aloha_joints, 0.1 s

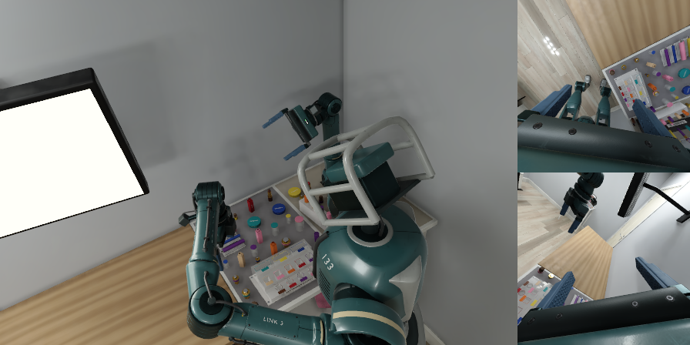R joints 24 52 57 126 110 -103 -55, 303 -366 525, 75 61 -27, 53 -30 80, 110. L joints 109 7 -85 85 108 -99 80, 415 -38 385, 0 0 -100, 0 -100 0, 110. Torso joints 464. Base. Camera 65 676 1253, 23 -75 -62, -97 -19 -13
[1.899, 0.128, -1.479, 1.477, 1.886, -1.728, 1.390, 1.00, 0.427, 0.906, 1.002, 2.193, 1.915, -1.802, -0.963, 1.00, 0.464, 0.000, 0.000, 0.000]

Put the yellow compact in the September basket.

[1.900, 0.128, -1.478, 1.476, 1.887, -1.729, 1.390, 1.00, 0.383, 1.069, 0.798, 2.192, 1.790, -1.764, -1.077, 1.00, 0.463, 0.000, 0.000, 0.000]
